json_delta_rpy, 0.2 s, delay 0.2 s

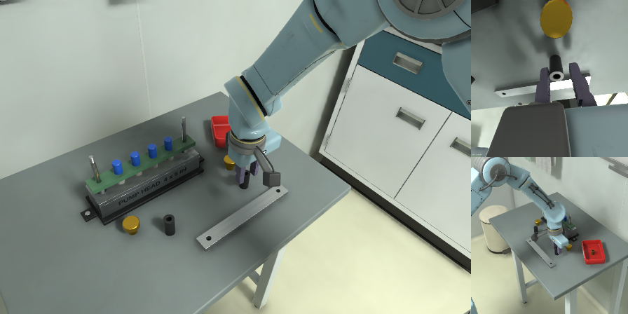R 603 -4 37, 0 0 -100, -2 -100 0, 28. Camera 297 335 527, 50 -52 -69, -65 -75 8

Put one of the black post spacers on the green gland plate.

{"arm": {"rotation": {"roll": 0.0, "pitch": 0.0, "yaw": -0.5}, "grip": 0.01}}
